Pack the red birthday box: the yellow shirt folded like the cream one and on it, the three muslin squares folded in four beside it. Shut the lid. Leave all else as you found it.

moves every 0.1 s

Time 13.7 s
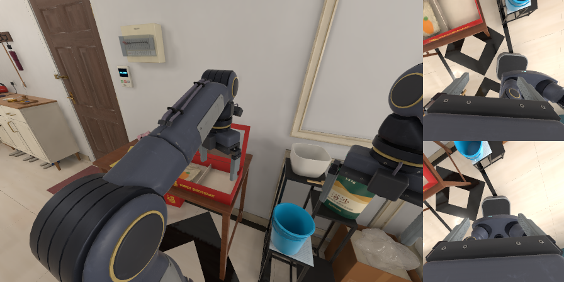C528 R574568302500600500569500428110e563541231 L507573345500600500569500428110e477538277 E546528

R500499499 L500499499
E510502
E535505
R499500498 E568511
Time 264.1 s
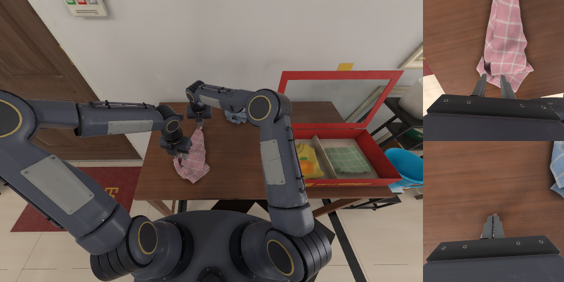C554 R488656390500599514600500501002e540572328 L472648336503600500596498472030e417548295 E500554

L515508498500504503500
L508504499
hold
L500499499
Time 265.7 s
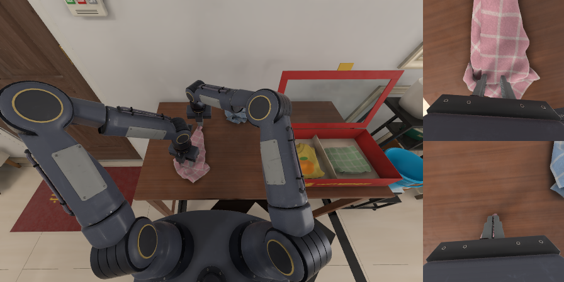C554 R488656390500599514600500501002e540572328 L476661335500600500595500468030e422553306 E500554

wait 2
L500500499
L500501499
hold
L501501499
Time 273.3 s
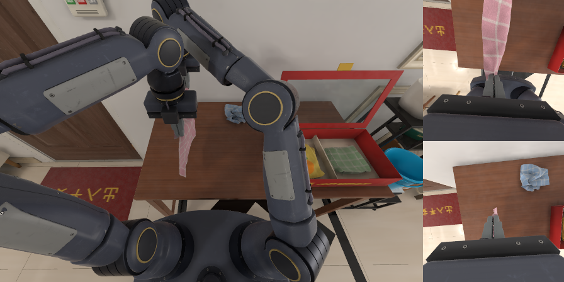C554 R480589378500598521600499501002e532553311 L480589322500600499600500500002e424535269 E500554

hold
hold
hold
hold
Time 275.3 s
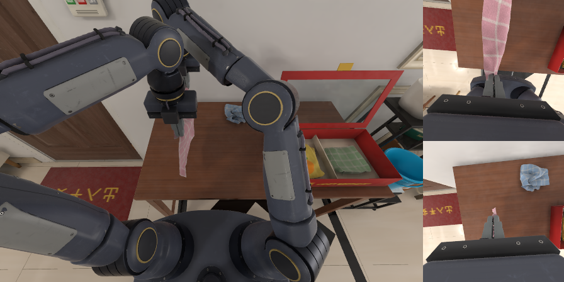C554 R480589378500598521600499501002e532553311 L480589322500600499600500500002e424535269 E500554

hold
hold
hold
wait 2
R498504499 L498504497
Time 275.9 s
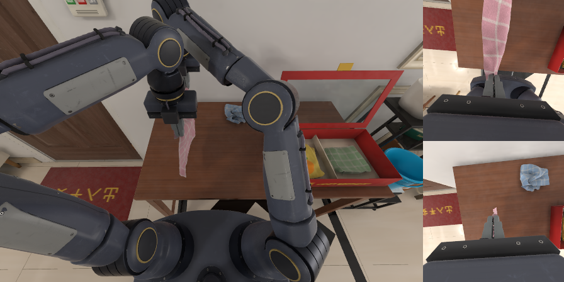C554 R480589378500598521600499501002e532553311 L480589322500600499600500500002e424535269 E500554

R495508499500500501500 L495508496501499501500
R493511499 L493511495
R494511500 L494511495
R496513500 L495512495
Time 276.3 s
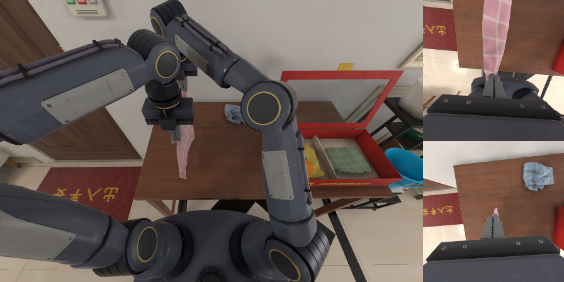C554 R477594378500598521600500501002e532554312 L478594321499600500600501501002e423535265 E500554

R498513499 L497512496501500500500
R500513499 L501513498
R503514499499500500500 L504515499
R508517500498500500500 L508517499
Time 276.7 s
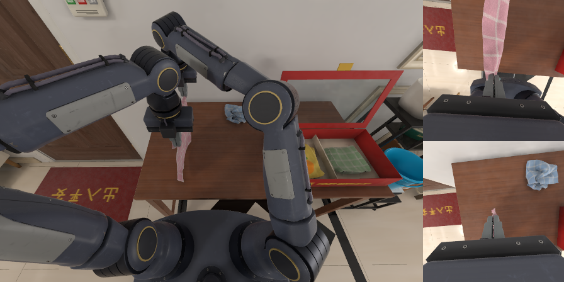C554 R477600378500598520600500501002e533554313 L477600320499600501600501501002e423535264 E500554

R513518500497500500500 L513517499
R518519499497500500500 L518518499
R521519499497500500500 L521520499
R522519498497500501500e522500504 L522520499
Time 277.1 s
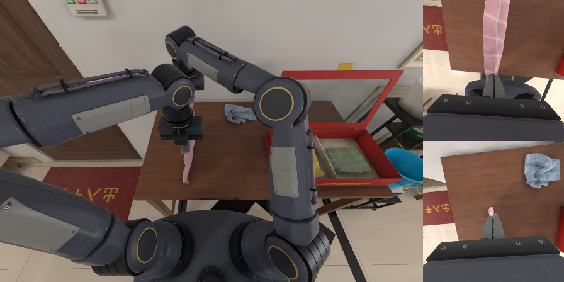C554 R483608378500599516600500501002e539554314 L484608320499600500600501501002e424536272 E500554

R523519498e522499504 L522519499
R524519499 L524519499
R525519499 L526519499e510508533
R527518500 L527518500
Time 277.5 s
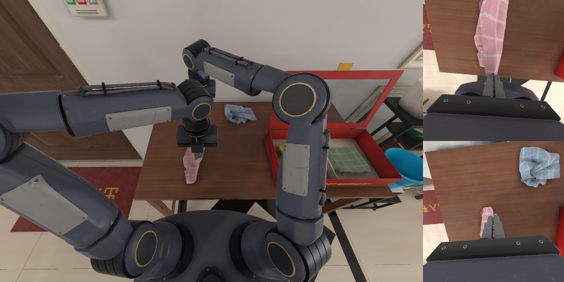C554 R492616378499599514600501501002e549552314 L493616320499600500600501501002e428538285 E500554

R528517500 L527517500
R529517499 L528517499
R528516499 L528517499
R527516499 L527516500
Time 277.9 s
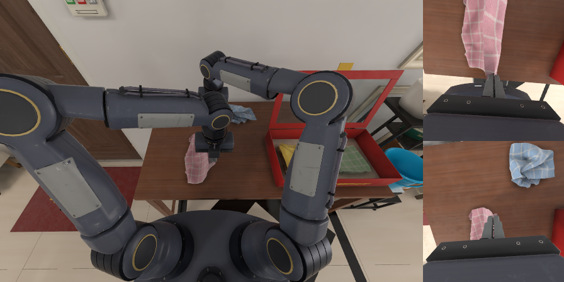C554 R505625378499599514600501501002e557551313 L506625320499600500600501501002e436541297 E500554

R526515499 L526516500
R524515499 L524515499
R523514499500500499500 L523514499
R522511499 L521512500
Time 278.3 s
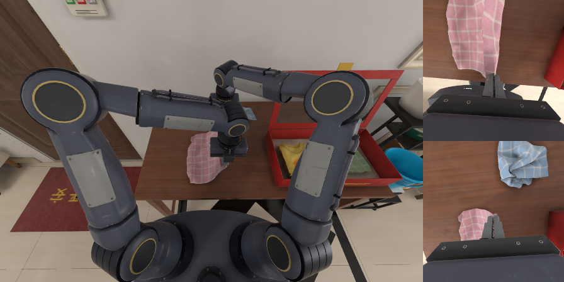C554 R515631378499599514600501501002e563551312 L515631321499600500600501501002e446545305 E500554

R521510500 L520510499
R520508500 L520508499
R518506499 L518507499e516509511
R516505499 L516505500
